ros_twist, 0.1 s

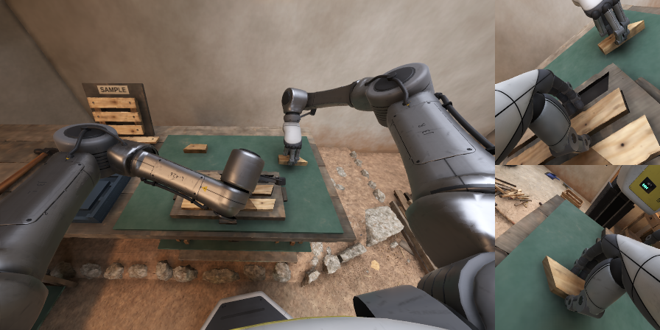R 618 -280 39, -2 0 -100, -97 24 2, 34, tips 14 25 134, 25 74 135, 7 75 135, -11 45 61. L 481 -78 61, 1 1 -100, -98 18 -1, 45, tips 13 -18 133, 25 -78 135, 7 -80 136, -11 -46 60. Base. Head -9 45. Camera 136 -14 524, 69 -11 -71, -16 -99 0

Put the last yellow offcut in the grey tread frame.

right_twist: {linear: {x: 0.000, y: 0.000, z: 0.000}, angular: {x: 0.00, y: 0.00, z: 0.00}}
right_gripper: {position: 0.019}
right_thumb: {thumb_x: 0.000, thumb_y: 0.000, thumb_z: 0.000}
right_index: {index_x: 0.000, index_y: 0.000, index_z: 0.000}
right_middle: {middle_x: 0.000, middle_y: 0.000, middle_z: 0.000}
right_ring: {ring_x: 0.000, ring_y: 0.012, ring_z: -0.010}
left_twist: {linear: {x: 0.052, y: 0.033, z: 0.025}, angular: {x: 0.00, y: 0.00, z: 0.00}}
left_gripper: {position: 0.044}
left_thumb: {thumb_x: 0.000, thumb_y: 0.000, thumb_z: 0.000}
left_index: {index_x: 0.000, index_y: -0.011, index_z: 0.000}
left_middle: {middle_x: 0.000, middle_y: 0.000, middle_z: 0.000}
left_ring: {ring_x: 0.000, ring_y: 0.002, ring_z: 0.024}
cmd_vel: {linear: {x: 0.000, y: 0.000}, angular: {z: 0.00}}
head: {pan: 0.00, tilt: 0.00}
